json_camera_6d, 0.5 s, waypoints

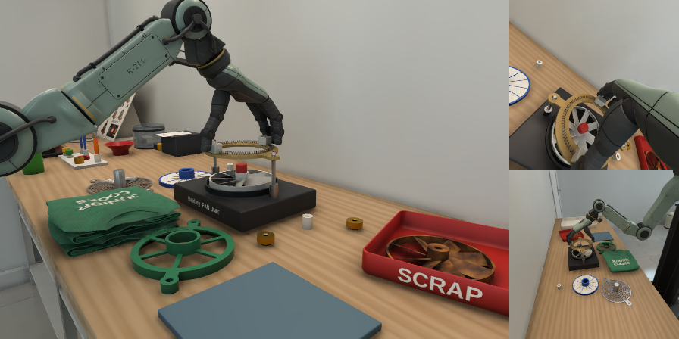R -30 -56 769, 2 97 25, 77 -17 61, 115, tips 20 -27 140, 28 139 141, 6 138 144, -16 130 143. Base. Camera 269, -2 -97 -24
{"arm": {"position": [-0.030, -0.056, 0.769], "rotation": [-0.638, -0.177, 0.750, 0.770, -0.173, 0.614], "gripper": 0.115, "thumb": [0.020, -0.027, 0.140], "index": [0.028, 0.139, 0.141], "middle": [0.006, 0.138, 0.144], "ring": [-0.016, 0.130, 0.143]}, "base": [0.000, 0.000, 0.000]}

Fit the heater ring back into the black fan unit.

{"arm": {"position": [-0.029, -0.038, 0.773], "rotation": [-0.638, -0.176, 0.750, 0.770, -0.174, 0.614], "gripper": 0.115, "thumb": [0.019, -0.015, 0.144], "index": [0.026, 0.125, 0.147], "middle": [0.006, 0.128, 0.146], "ring": [-0.016, 0.131, 0.143]}, "base": [0.000, 0.000, 0.000]}
